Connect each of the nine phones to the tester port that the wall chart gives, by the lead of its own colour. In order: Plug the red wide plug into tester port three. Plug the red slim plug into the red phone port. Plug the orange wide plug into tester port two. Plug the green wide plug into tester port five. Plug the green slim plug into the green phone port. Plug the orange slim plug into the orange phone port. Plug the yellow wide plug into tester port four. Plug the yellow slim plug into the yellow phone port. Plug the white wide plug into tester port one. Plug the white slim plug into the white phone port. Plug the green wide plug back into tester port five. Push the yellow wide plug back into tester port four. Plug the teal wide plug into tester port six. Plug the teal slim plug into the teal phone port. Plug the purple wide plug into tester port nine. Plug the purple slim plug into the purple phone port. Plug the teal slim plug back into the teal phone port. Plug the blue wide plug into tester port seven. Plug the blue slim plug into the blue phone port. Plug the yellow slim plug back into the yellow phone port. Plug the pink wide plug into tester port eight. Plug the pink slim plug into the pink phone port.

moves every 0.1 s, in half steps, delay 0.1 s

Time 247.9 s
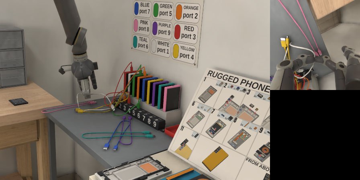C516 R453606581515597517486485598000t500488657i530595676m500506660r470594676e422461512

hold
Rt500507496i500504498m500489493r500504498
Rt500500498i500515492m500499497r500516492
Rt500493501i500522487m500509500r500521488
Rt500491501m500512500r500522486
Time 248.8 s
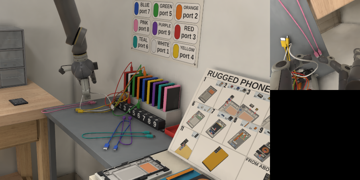C516 R453606581515597517486485598017t500479658i530622659m500519660r470624658e423461512

Ri500501499m500499500
hold
R500486500
R500464500
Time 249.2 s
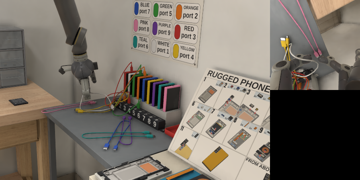C516 R453606581515597517486485598016t500479658i530624657m500519660r470625657e423461512

R503452497500498500500
R507452492500496500500
R510464488500486500500
R516474485498470499500
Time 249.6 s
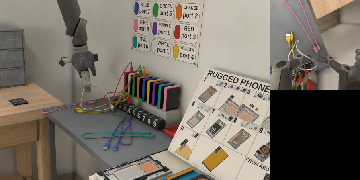C516 R454596580514597518483484597016t500479658i530624657m500519660r470625657e423454508

R521482481500458497500
R525486477501452496500
R526488472503450497500
R528486474501450498500e573500436
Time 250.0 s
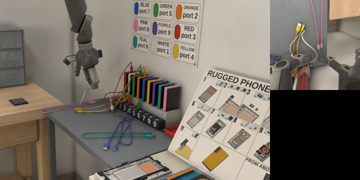C516 R458592576511597522452485586016t500479658i530624657m500519660r470625657e432450500

R531486474500450497500e576508433
R529486472501452496500e577516426
R528486474503452497500
R529486472501450498500
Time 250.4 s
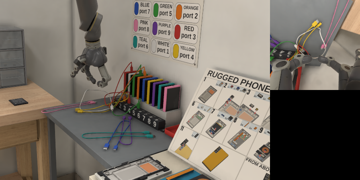C516 R464589570504597526422487561016t500479658i530624657m500519660r470625657e447451486

R531486474501450498500
R528488474503450497500
R528488474501452496500
R526488475500454497500
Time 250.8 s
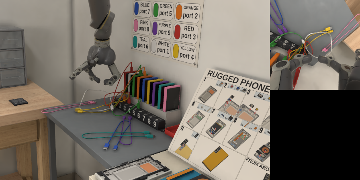C516 R471586564497596527404489526016t500479658i530624657m500519660r470625657e460457470

R523490480501460498500
R517492486501470498500
R508496491500482500500
R503498497500494500500
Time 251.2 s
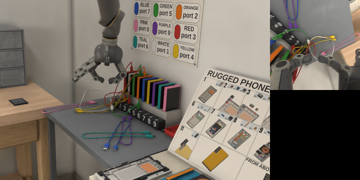C516 R475584560491596526400491499016t500479658i530624657m500519660r470625657e466462461

hold
hold
R500502500500502500500t500501500m500499500
R498508499500512500500t500501499i500500501m500498499r500499501
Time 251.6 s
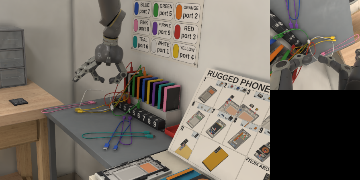C516 R475584559491596526400491498016t500479658i530624657m500519660r470625657e467463460

R497516495499526502500t500504498i500496503m500493497r500497503
R495520493499536502500t500501499i500500501m500498499r500500501
R494524492499544504500t500504499i500496504m500494498r500496504
R494526492499548504500t500500501i500502498m500500501r500501499
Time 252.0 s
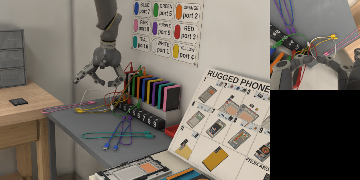C516 R475588558495596526402490520010t500481657i530623658m500514658r470624658e465460463

R495528490500546503500t500500501m500502502
R495528490499546502500i500502498m500504502
R494528492497548503500i500503497
R492526493497546503500i500503497r500501499
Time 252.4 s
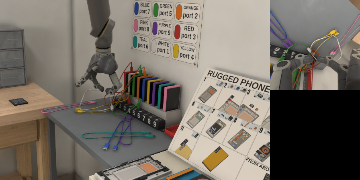C516 R474594556502596526417487554011t500481658i530620661m500516660r470624657e459455472

R495526493497544503500i500505496
R497524495499538502500i500503497
R498524496500528500500
R498530496500514500500i500505496
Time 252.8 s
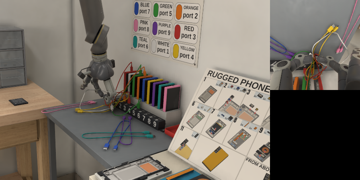C516 R473600555508597524438486578012t500481658i530620661m500517660r470625657e451453482

R498538496i500505496
R500538497
R500534500i500503497
R497520500
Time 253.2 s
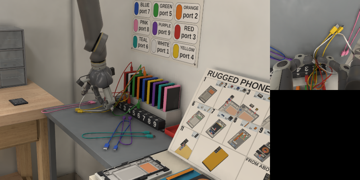C516 R473608554508597523442486580012t500481658i530624658m500517660r470625657e450457487

hold
hold
hold
hold
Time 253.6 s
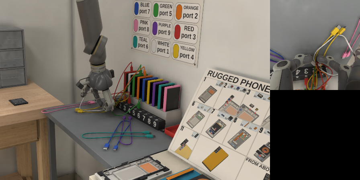C516 R472609554509597523441486580012t500481658i530625657m500517660r470625657e450459489

hold
R500508500503500508500
R500512500507500514500
R503514500506498511500
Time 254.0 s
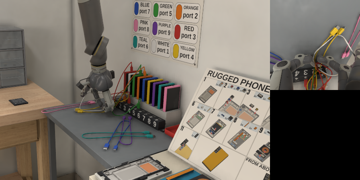C516 R472611554505597525442483580012t500481658i530625657m500517660r470625657e452460486

R500512503505498507500
R496516502503500503500
R500518500
R501512498
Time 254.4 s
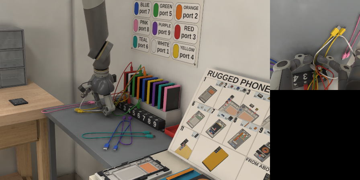C516 R472614555501596528442478579012t500481658i530625657m500517660r470625657e458465481

R500502500
hold
hold
R499500502t500504500m500496500
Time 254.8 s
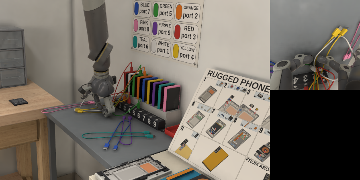C516 R472615555501596528442478579012t500481658i530625657m500517660r470625657e458467482

R497500503t500505500m500495500
Rm500495500
Rt500504500m500495500
Rt500504500m500495500
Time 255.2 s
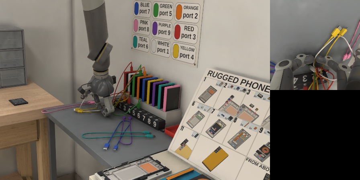C516 R472615555501596528442478579003t500485658i530625657m500512660r470625657e458467482

Rt500504500m500495500
Rt500504500m500494500
Rt500500499m500497499
Rt500504497i500498502m500493496r500498502
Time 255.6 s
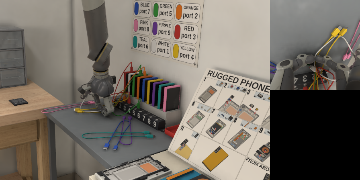C516 R472615555501596528442478579000t500487659i530625657m500509662r470625657e458467482

Rt500508495i500493506m500488492r500493506
Rt500511494i500493506m500484490r500493506
Ri500492506r500492506
Ri500492506r500492506
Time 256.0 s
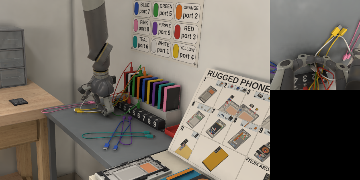C516 R472615555501596528442478579000t500489658i530619662m500506659r470619662e458467482

Ri500492506r500492506
Ri500492505r500492505
Ri500492505r500492505
Ri500492505r500492505
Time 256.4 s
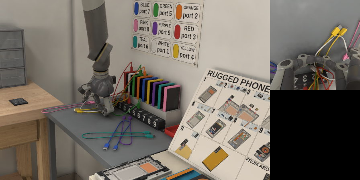C516 R472615555501596528442478579000t500489658i530609669m500507660r470609669e458467482

Ri500492505r500492505
Ri500492504r500492504
Rr500494503
Ri500496502r500496502
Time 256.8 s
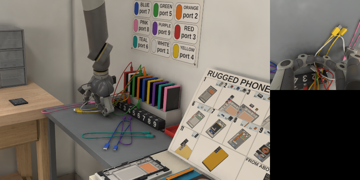C516 R472615555501596528442478579000t500489658i530599674m500507660r470599674e458467482

Ri500496502r500496502
R503500500500494500500
R503500500500486500500
R503500497500478500500
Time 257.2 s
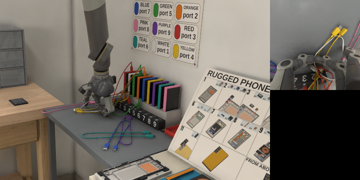C516 R472615555500596528440478577000t500489658i530595676m500507660r470595676e459467481

R503500497500470500500
R504498495500466500500
R505498497500466500500
R505498497500468500500e529536457
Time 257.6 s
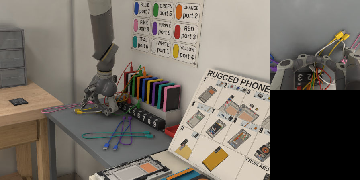C516 R473614554494596527423478561000t500489658i530595676m500507660r470595677e464472474

R505500497500468500500
R505500497500466500500
R503500497500466500500
R504498495500468500500
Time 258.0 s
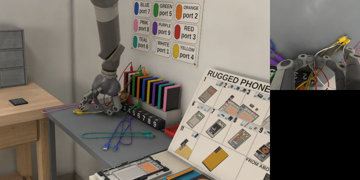C516 R474614554487596524410478539000t500489658i530595676m500507660r470595677e470480466

R504498495500468500500
R505498497500466500500
R503500500500466500500
R504500498500466500500
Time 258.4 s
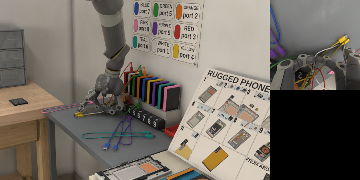C516 R474614553482596520403479514000t500489658i530595676m500507660r470595677e472486462

R503500497500466500500
R503498497500468500500
R504498498500468500500
R504498498500468500500
